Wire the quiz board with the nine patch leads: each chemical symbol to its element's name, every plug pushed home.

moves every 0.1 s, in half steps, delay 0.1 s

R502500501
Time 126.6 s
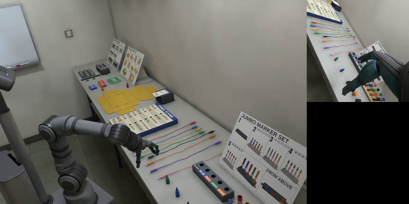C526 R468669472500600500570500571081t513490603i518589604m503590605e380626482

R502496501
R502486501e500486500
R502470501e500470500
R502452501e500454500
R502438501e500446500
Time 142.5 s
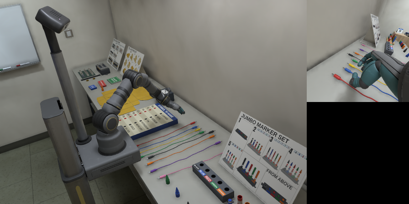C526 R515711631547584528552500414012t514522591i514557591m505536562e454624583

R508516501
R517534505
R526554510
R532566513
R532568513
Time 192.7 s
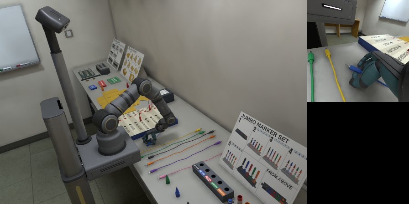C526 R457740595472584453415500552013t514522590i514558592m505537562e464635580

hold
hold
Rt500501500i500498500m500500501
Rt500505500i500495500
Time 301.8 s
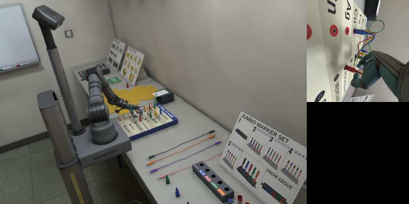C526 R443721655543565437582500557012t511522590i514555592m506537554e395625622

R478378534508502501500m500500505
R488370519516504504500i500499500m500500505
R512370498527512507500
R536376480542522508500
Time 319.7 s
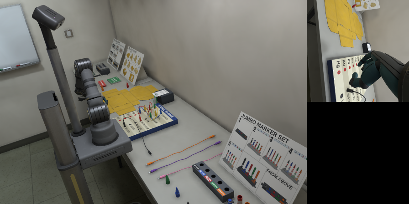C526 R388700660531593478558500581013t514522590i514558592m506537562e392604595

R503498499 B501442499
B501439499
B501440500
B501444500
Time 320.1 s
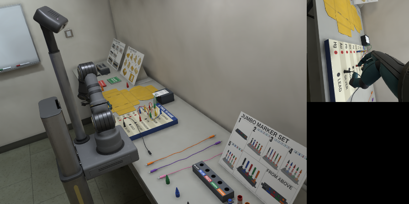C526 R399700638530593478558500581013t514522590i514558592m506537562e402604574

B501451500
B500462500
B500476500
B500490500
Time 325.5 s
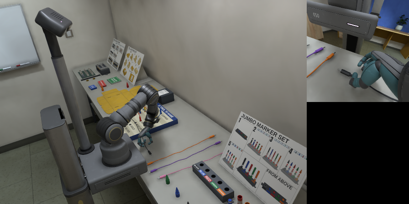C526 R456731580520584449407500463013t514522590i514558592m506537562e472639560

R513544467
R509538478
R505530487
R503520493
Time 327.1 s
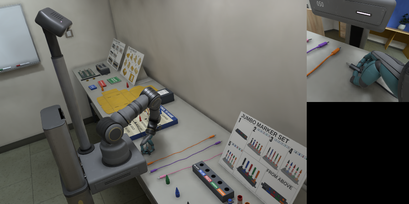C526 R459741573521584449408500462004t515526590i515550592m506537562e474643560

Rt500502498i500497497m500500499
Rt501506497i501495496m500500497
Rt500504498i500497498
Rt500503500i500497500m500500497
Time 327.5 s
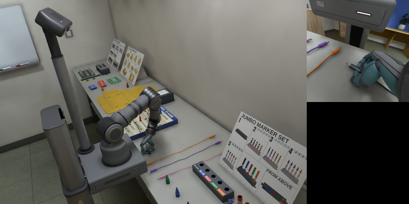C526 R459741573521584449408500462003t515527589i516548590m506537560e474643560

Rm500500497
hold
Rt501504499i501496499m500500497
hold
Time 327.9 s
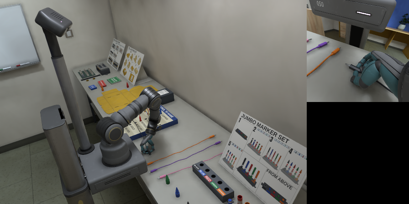C526 R459741573521584449408500462003t515527590i515548592m506537557e474643560

hold
R502484501t501506498i501494497m500501498
R500468504t501507497i501493496
R497444512502500501500m500501498
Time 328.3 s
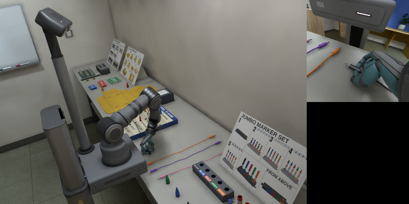C526 R459740573521584449408500462003t515527590i516548592m506537555e474643559

R496426520504502501500t501507497i501493496
R493404534511506504500
R492386546519510507500
R488372562526516510500t501509497i502491496
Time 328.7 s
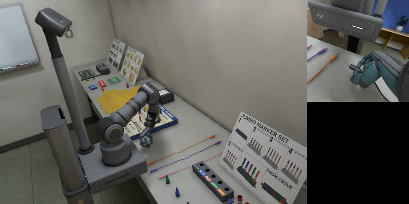C526 R458728577519586452407500463003t515528590i515548592m506538553e473636557

R485366576534520512500t501510496i502490495
R481366589540524514500t501512495i502489494
R477372601546526514500t502513494i502487492
R475380611550528514500t502514493i502486491
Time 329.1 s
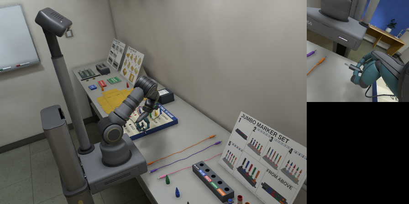C526 R455708590509594467404501474002t515528590i516548592m506538553e471624550

R473390621556530512500t502515492i503485490
R472402629558532510500
R470412634560534507500
R468422640562534506500
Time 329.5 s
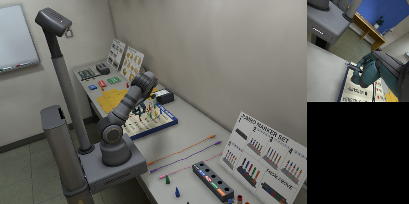C526 R450691610501600495401501489002t515528590i516547592m506538553e469617546

R466432644564536502500
R464442649565536498500
R462456653564536496500
R462472655563534493500
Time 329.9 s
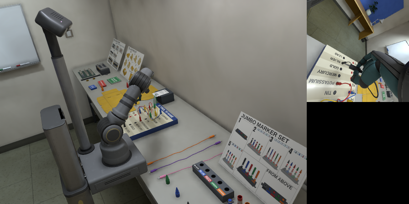C526 R445681634503596528400501509002t515528590i516547592m506538553e467615546

R460486659562532490500
R459496660558532489500
R461508657555530487500
R465546635551528486500
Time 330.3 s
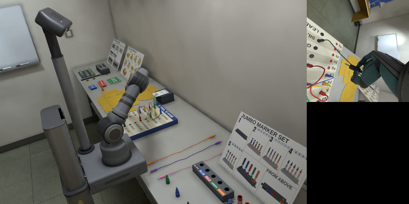C526 R439678660515582555403500526002t515528590i516547592m506538553e464618553

R470588607547526484500
R480624565540522486500
R487640532533520487500
R494638510523514490500
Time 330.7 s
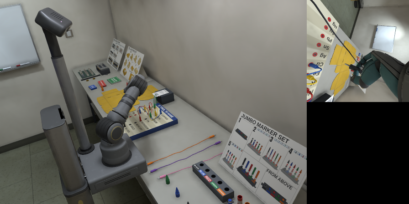C526 R436690677529566569408500539002t515528590i516547592m506538553e461627564

R498628499
R499612497
R499594497t503513494i503487492m500500499
R499574497t503508497i502491495
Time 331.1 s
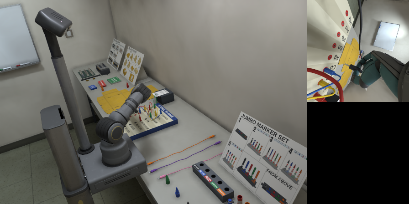C526 R435710678535559573410500543002t515528590i516547592m506538553e463640569

R499556497t502506498i501493496
R499536497i501493496
hold
hold
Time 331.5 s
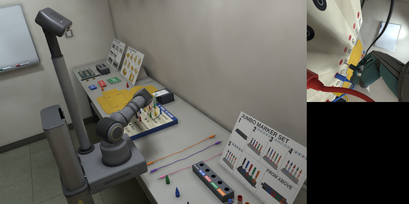C526 R435719678535559573410500543003t516528590i515548592m506538552e464648570

hold
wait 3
R504502500
R506508500
R506512502
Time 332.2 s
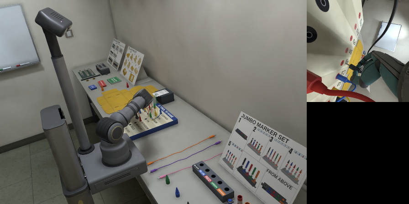C526 R435719678535559573410500543003t516528591i515548592m506538552e464649570

R502512505
R500510506
R500508506
R501508503
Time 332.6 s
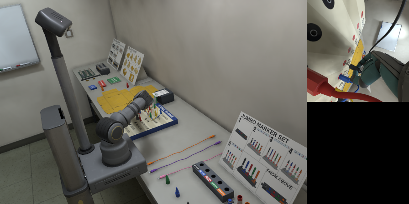C526 R436721679535559573410500543003t516528591i515548592m506538552e464651571

R500508500
hold
R501502498
Rt501508497i502492495
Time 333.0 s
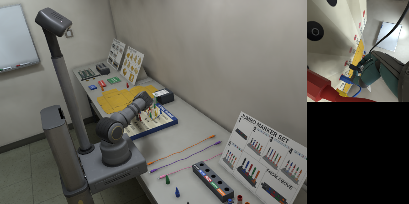C526 R435723680535559573410500543003t515528590i515548592m506538552e464653571

Rt501509496i502491494
Rt501511495i502489493
Rt502512494i502488492
Rt502514493i502487491
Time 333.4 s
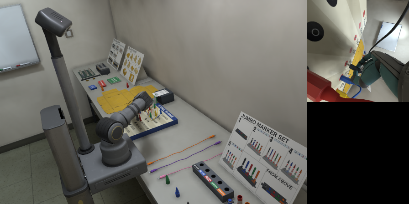C526 R435723680535559573410500543002t515528590i516548592m506538552e464653571

Rt502515493i502485490
Rt503516492i503484489
R499500493497500501500
R497500490493500501500t503516491
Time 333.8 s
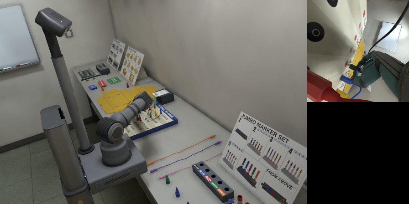C526 R435723680535559573410500543002t515528590i515547592m506538552e464653571

R496506490490500504500
R497512492490500504500t502515493i504485490
R500518496491500505500
R501520496t502516492i504483489
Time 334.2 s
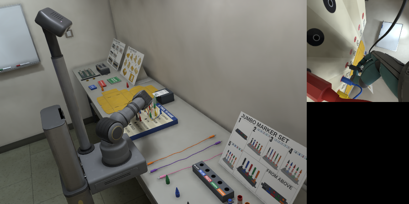C526 R435723679534562570410500543002t516528590i515548592m506538552e463651572

R501516498497510501500
R501514496500518500500
R501514498500526500500
R501514498500530500500
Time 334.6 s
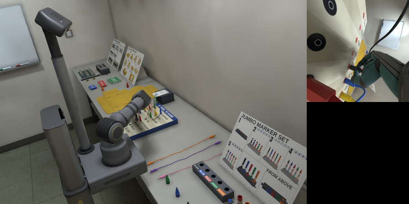C526 R435725678536564568412500547002t514529590i515548592m506538552e461651573

R501516498498532499500
R501516496498532499500
R503514497498532499500e447482520
R503512497500532500500e452490517
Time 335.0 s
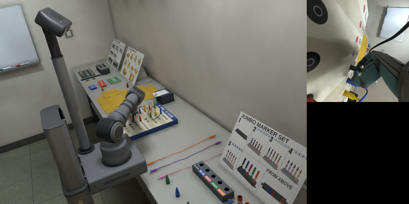C526 R435726678546564561420500560002t514529590i515548592m506538552e453646576

R503512497500524500500
hold
hold
hold
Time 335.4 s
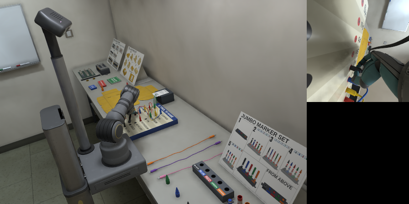C526 R435726678554564555429499571002t513528590i515548592m506538552e447644578

hold
hold
R506504496t503509496i502491495
R506498496t499500500i500499500
Rt500499500i500501500
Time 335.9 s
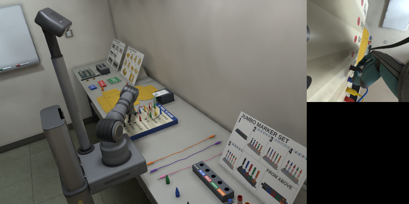C526 R435726678554564554430499571002t513528590i515548592m506538552e447643578

R503496497498500499500t500498500i500501500
R500482494t501497500i500501500
R494464489t500497500i500501500
R485442479t500494500i499508499m500499504
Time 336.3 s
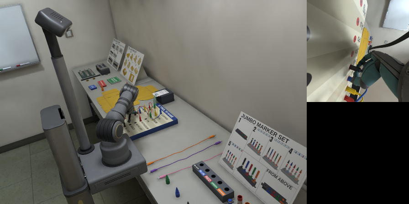C526 R435725678555564554430500571006t513526590i515551593m506538552e447642578

R473424470t501496500i499508498m500498506
R465402462i499506499m500498506
R462384461502502501500i500501500m500500505e473398455
R472362467505506504500m500501504e475396445
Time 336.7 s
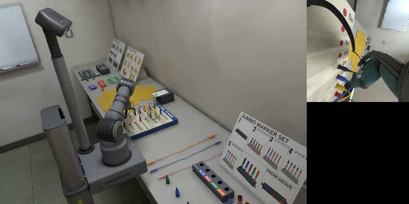C526 R431713673555564554430500571013t514522590i514559591m506536558e445631575

R491352473510512508500m499501503
R529360466514524514500
R565380451516538519500m500500501
R600420432512554529500m500500501
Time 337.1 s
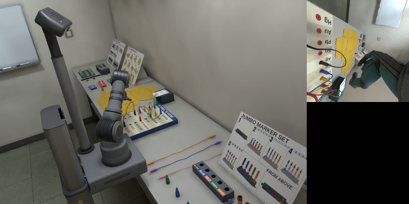C526 R430691668556564553436493576013t514522590i514558592m505537561e441616566

R624454421512566535500
R638480413513576542500
R646492410516582547500
R649496407521588549500
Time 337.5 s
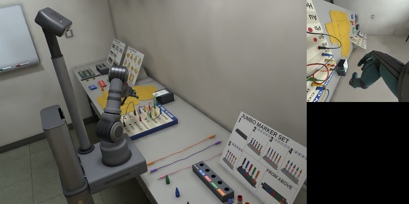C526 R449684656558572538468477592013t514522590i514558592m505537562e443606554

R649498407527592550500
R648502406534596550500
R645508407538598550500
R644514409541600549500
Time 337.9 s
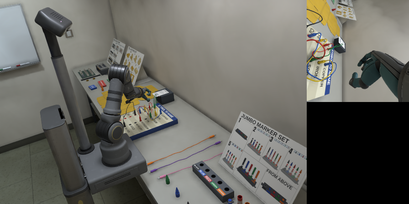C526 R471684641551583522523462590013t514522590i514558592m505537562e444602547

R642522410544600546500e535508488
R637528411548600543500
R635534412549602539500
R632540413550602535500
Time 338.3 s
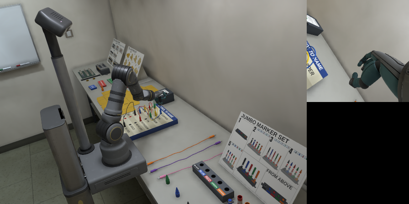C526 R493687627540590519573457553013t514522590i514558592m505537562e449603545

R630546412552602532500
R627552413552602527500
R626556412551602523500
R626564412551602518500
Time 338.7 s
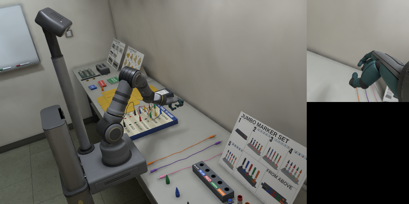C526 R513695614535591524594466493013t514522590i514558592m505537562e457607546

R625570414550602516500
R617580418547598512500
R608584425544592509500
R590588437536580506500
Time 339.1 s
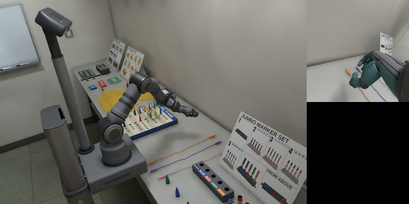C526 R532706601541587527576483437013t514522590i514558592m505537562e467617548

R573588447530568506500
R552586461522552504500
R536580474516536504500
R522568483508522501500
